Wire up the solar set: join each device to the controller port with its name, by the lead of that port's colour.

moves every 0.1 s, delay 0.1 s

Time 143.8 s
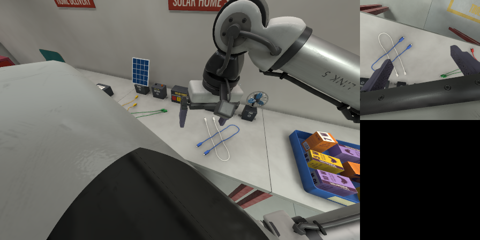C545 R516565311489599508401490486110e592539259

hold
B500502500
B499506500
B498512500
B497519500
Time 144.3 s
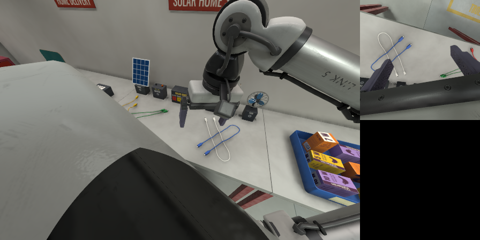C545 R516565311489599509401490486110e592539259

B497526500
B496531500
B495535500
B494538500
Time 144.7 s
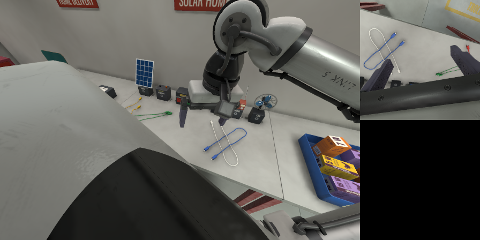C545 R516565311489599508401490486110e593539258

B494541500
B494543500
B494544500
B494544500
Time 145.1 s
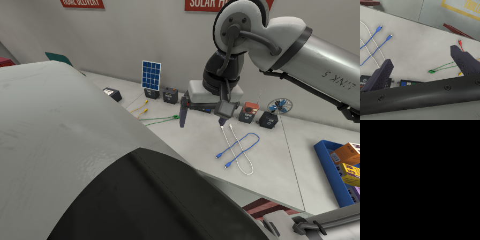C545 R516565311489599508401490486110e594539257

B494543500
B494540500
B495537500
B496533500
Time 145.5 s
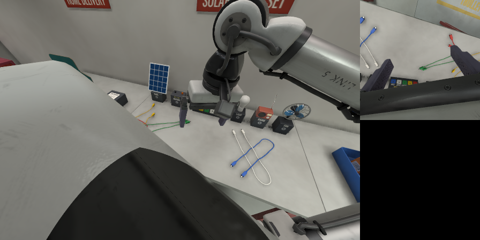C545 R516565311489599508401491486110e594539257

B496528500
B497523500
B497517500
B498510500
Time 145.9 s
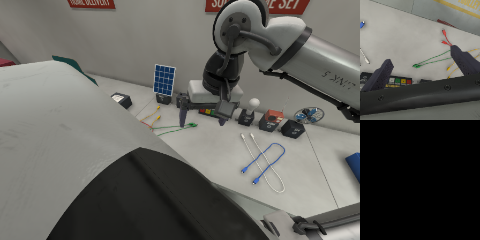C545 R516565311489599508401491486110e593539258

hold
hold
hold
hold
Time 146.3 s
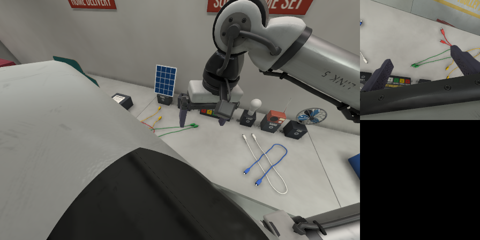C545 R516565311489599508401490486110e592539259

hold
hold
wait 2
R498501499499500502500
R495503497497499505500e501501497
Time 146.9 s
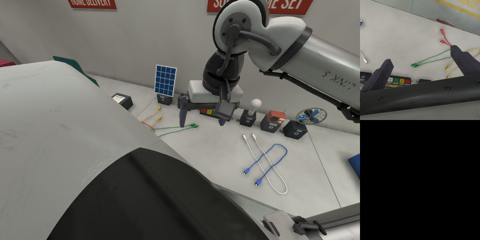C545 R516565311489599508401490486110e592539259

R491505494496499508500e502502493
R487506492494499511500e503503491
R483506490493499514500e504505490
R479505489492499518500e504505487
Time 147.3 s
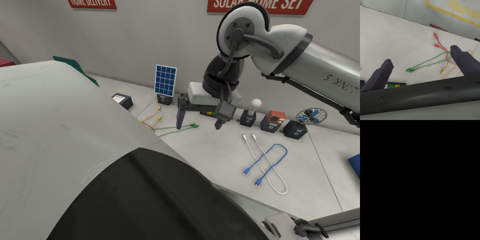C545 R512567309479598503403480486110e593540257

R476502489491500522500e505506484
R474497490490502526500e505507482
R473491493490505529500e505508479
R473485497490508532500e505510477
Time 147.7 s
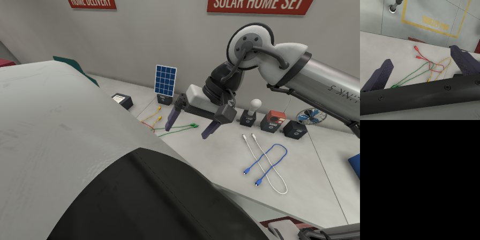C545 R503568305451587491414451490110e594542251

R475478504490512534500e505511475
R481472514490517536500e504511473
R491467525490522538500e503512470
R503466536490526538500e503514468
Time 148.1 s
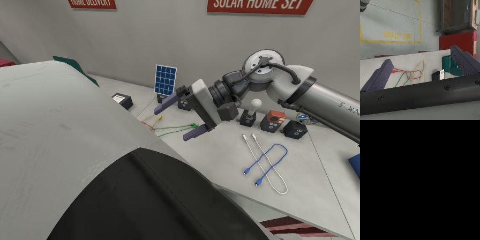C545 R493559306416554492446417511110e596546241

R518468546489531537500e501514467
R535475553487536535500e499515466
R553486558485540532500e498515464
R569502558482542529500e496515464
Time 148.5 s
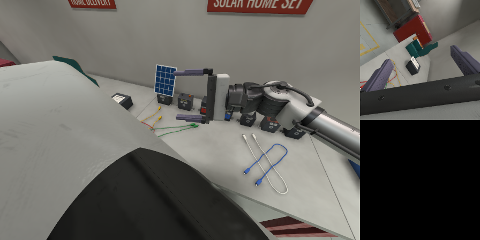C545 R502546327406502534512408538110e597553224

R581521552478543527500e493513463
R589542542474543525500e492515462
R591561526470541522500e490516463
R587577509466538520500e488515464
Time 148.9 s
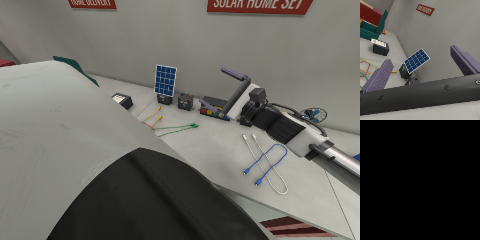C545 R531554345438491578561432541110e595557213

R576586493464534518500e487512467
R561584481463529516500e488509474
R545571474465522512500e491507480
R531553473469516509500e494503488
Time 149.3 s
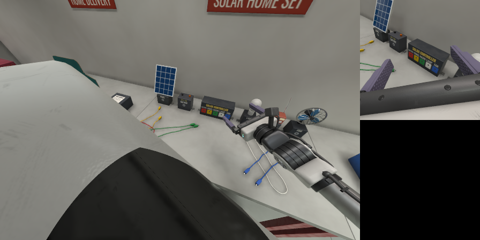C545 R562587344480524595592470527110e590562200

R524535475473513506500e496497495
R519523478475511503500e500496501
R515515478477508502500e501496503
R510511477480506502500e500495503
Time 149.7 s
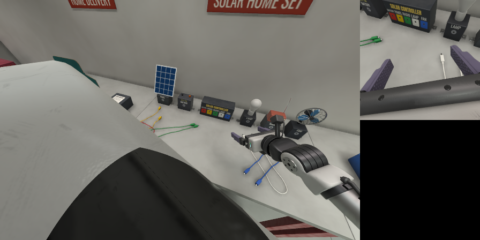C545 R573604334494558581598488516110e588563197

R507508477482505502500e500495502
R504505477483504502500e500494502
R503503479485503502500e501497503
R501502481487503502500e501498502
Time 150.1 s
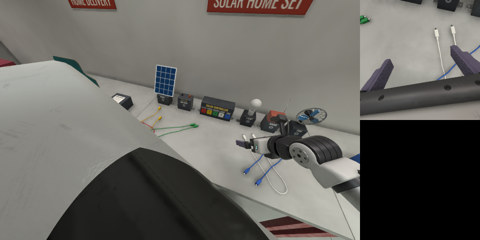C545 R576607324497577563599495511110e588562197

R500501483489502502500e500496502
R500501486491501502500e500497501
R500500489493501501500e500497500
R499500493e500500501
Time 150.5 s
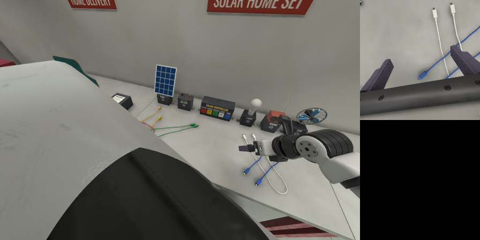C545 R577608317497586550600499508110e588560197

R499500497498500500500
R500500499
hold
hold
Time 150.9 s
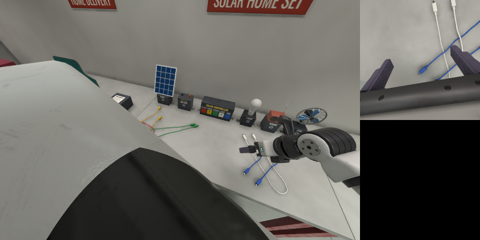C545 R576608315496588547600500508110e588560198

hold
R502502506500500500460
R506504514500500500460
R511507528500500500460
R516510539e519502538
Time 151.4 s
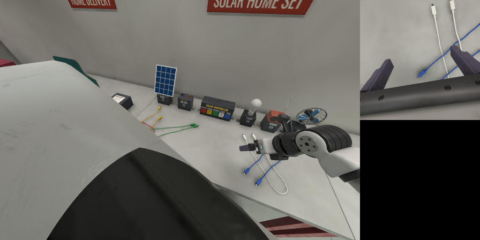C545 R578609319496588547600500508107e590561200

R519513548500500500460e520502547
R521516550501500500460e518506549
R519517547501500500460e514507546
R516517539501500500469
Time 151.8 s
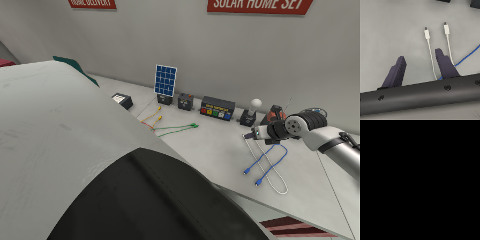C545 R586615338496588547600501508049e597562218

R510516525
R506514512
R502508504
hold
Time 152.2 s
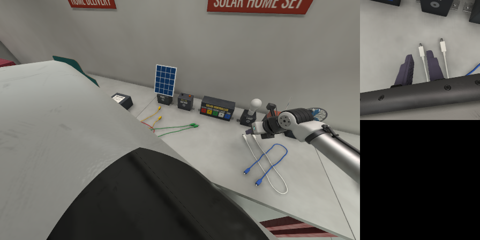C545 R589620347495588547600501508026e600566229

hold
hold
R500505502
R500511505
R499520507
